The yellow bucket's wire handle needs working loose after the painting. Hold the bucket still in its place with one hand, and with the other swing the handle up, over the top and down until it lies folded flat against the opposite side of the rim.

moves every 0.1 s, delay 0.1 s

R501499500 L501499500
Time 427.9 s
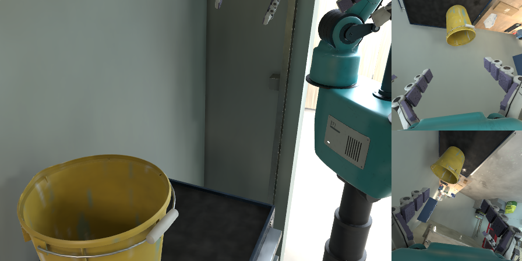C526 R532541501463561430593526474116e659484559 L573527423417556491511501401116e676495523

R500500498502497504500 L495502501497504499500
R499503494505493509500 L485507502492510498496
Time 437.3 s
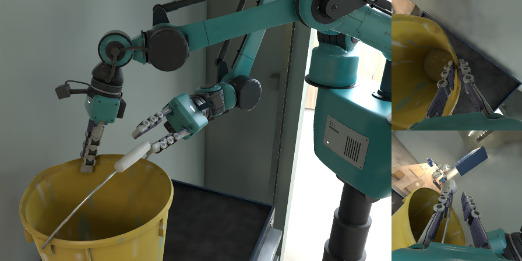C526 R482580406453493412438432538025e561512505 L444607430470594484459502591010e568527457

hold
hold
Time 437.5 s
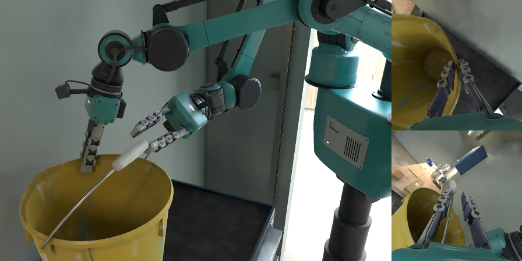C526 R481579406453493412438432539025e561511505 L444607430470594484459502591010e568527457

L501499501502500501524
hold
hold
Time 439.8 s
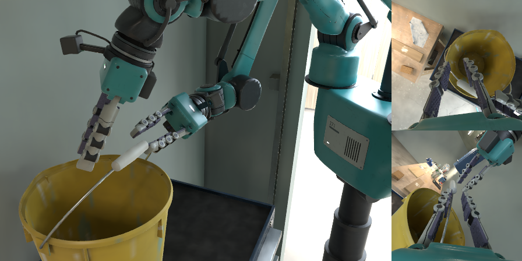C526 R481579406453493412438432539025e561511505 L463571377455589490476498597034e586508437

L526518460498507506500
L524534476498508507500
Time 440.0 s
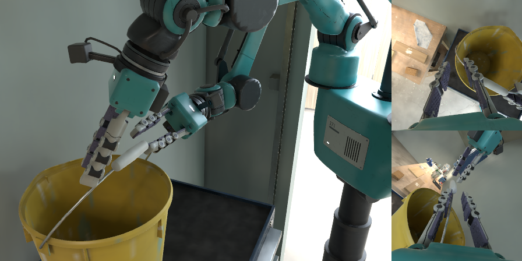C526 R481579406453493412438432539025e561511505 L468573367452587491480499598034e588508433

L514547497498508506500
L503552511498508505500
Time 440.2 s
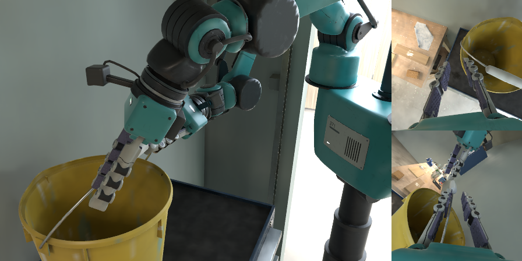C526 R481579406453493412438432539025e561511505 L472580363447585493485499599034e591507430

L489551515499506504500
L480546511499504503500
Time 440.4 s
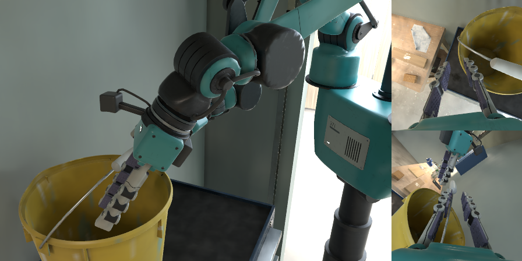C526 R482579406453493412438432539025e561511505 L472590365444583494490500599034e591507429

L478537505
L481529501500501500500
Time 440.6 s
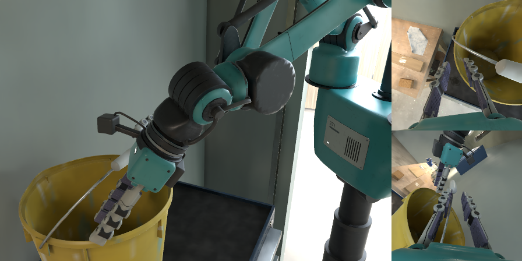C526 R481579406453493412438432539025e561511505 L468598367443582495492500600034e588512428

L486521501
L489515501
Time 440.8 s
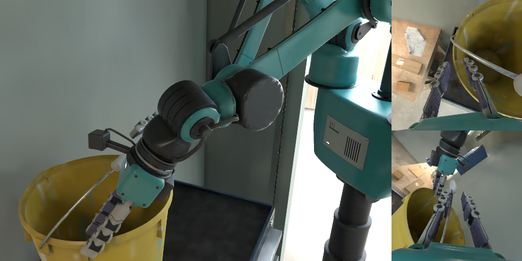C526 R481580406453493412438432539025e561511505 L464604367443582496492500600034e585517427

L494508502
hold
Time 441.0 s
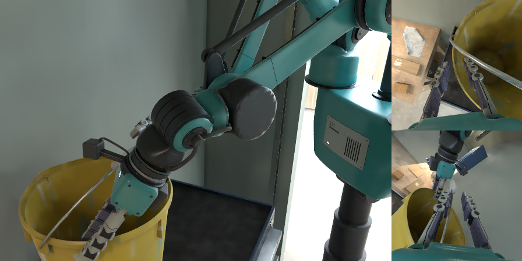C526 R481579406453493412438432539025e561511505 L462607366443582496493500600034e583521426

hold
L501498501500500500466
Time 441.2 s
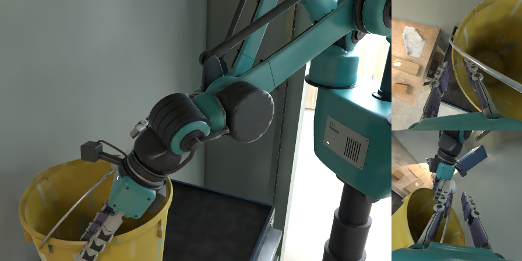C526 R481579406453493412438432539025e561511505 L462607367443582496493500600034e582522426

hold
hold
hold
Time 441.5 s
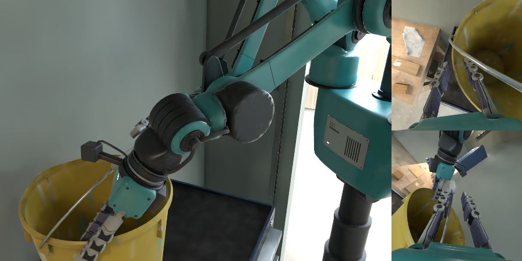C526 R481579406453493412438432539025e561511505 L462607366443582496493500600034e582522426

hold
L501498502
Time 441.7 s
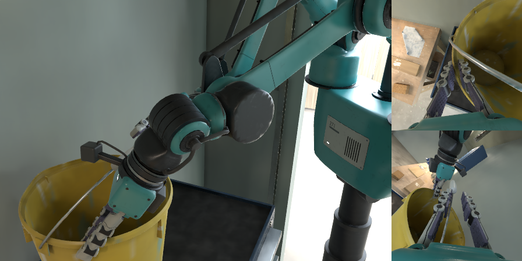C526 R481579406453493412438432539025e561511505 L462607366443582496493499600010e582523426

hold
L500498502
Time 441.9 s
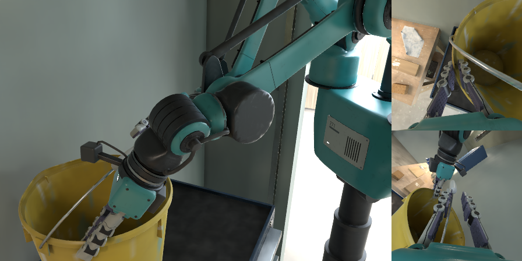C526 R481579406453493412438432539025e561511505 L462607366443582497493498600010e582523426

hold
hold
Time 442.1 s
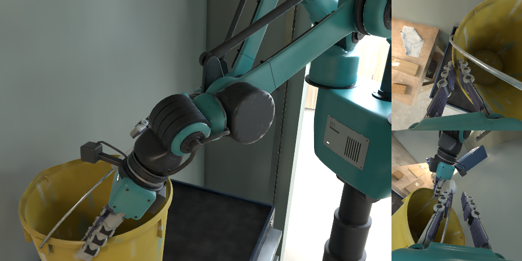C526 R481579406453493412438432539025e561511505 L462607366443582498493498600010e582523426

hold
R487490503499503493500
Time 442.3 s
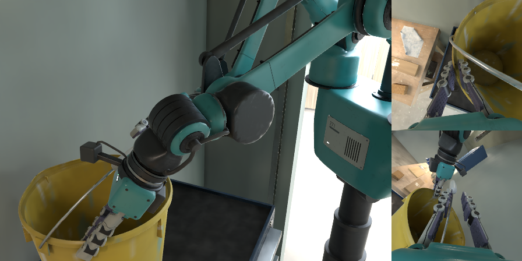C526 R481579406453493412438432539025e561511505 L462607367443582498493498600010e582523426

R474483504497505485500
R465480506496505479500
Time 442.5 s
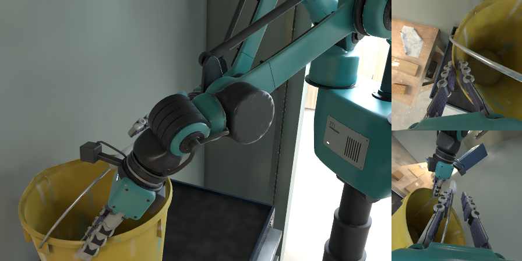C526 R479578406451495413436435540025e561511506 L462607366443582498493498600010e582523426

R464483506495503478500 L501498502
R465488508494502478500
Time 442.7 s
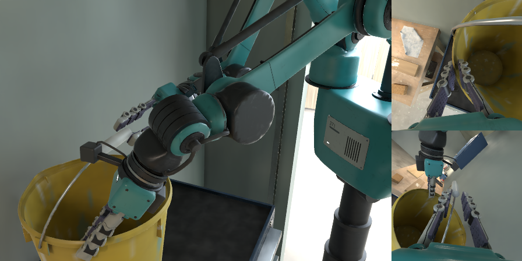C526 R473575407448500414428445543025e562508508 L462607367443582498493498600010e582523426

R467492509493501478500 L501498501497500500500
R470495509492500478500
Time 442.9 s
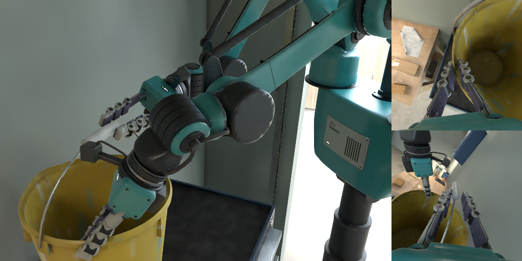C526 R466573408448504415422457546025e561507510 L462607367443582498493498600010e582523426

R472497510492499479500
R475500510490499479500
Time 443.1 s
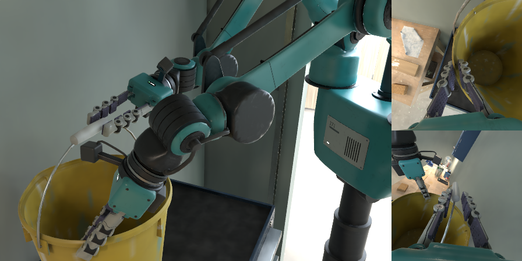C526 R461573409449507415417470547025e560507512 L462607367443582498493498600010e582523426

R476502511489499480500
R478505511488499480500
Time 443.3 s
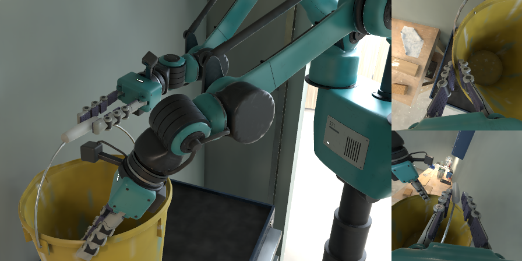C526 R456573410450509414414484548025e558508513 L462607367443582498493498600010e582523426

R479506512488499481500
R481507512487500481500
